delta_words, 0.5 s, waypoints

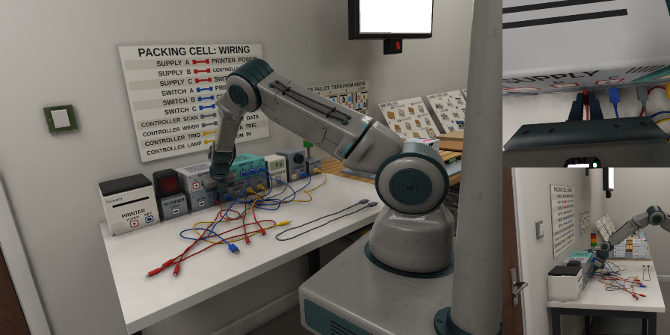R -175 381 1061, -25 88 41, 86 1 51, 11. Base. Camera 415, -3 25 97, 99 10 0

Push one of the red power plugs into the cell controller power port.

R right 1 near 1 tipaway 0 open 15 B500500500
